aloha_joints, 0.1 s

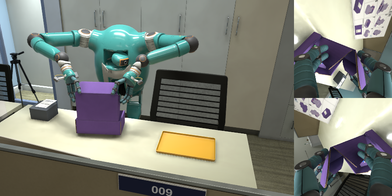R joints 92 69 -77 109 -110 35 28, 584 -90 223, 53 53 -67, -46 -48 -75, 75, tips 0 -46 145, 12 45 147, -12 46 147. L joints 96 75 -84 119 -126 39 52, 563 125 224, 61 -42 -67, 54 -39 74, 74, tips 0 46 145, 12 -45 147, -12 -46 146. Torso joints 452. Base. Camera 1747 442 762, -90 -13 -41, -15 99 2
[1.670, 1.301, -1.458, 2.078, -2.198, 0.672, 0.906, 0.59, 0.000, 0.046, 0.145, 0.012, -0.045, 0.147, -0.012, -0.046, 0.146, 1.604, 1.198, -1.347, 1.910, -1.921, 0.614, 0.481, 0.59, 0.000, -0.046, 0.145, 0.012, 0.045, 0.147, -0.012, 0.046, 0.147, 0.452, 0.000, 0.000, 0.000]

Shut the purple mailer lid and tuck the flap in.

[1.700, 1.322, -1.510, 2.027, -2.006, 0.518, 0.639, 0.57, 0.000, 0.046, 0.146, 0.012, -0.045, 0.146, -0.012, -0.042, 0.146, 1.606, 1.204, -1.357, 1.848, -1.653, 0.540, 0.140, 0.58, 0.000, -0.046, 0.145, 0.012, 0.045, 0.147, -0.012, 0.042, 0.147, 0.452, 0.000, 0.000, 0.000]
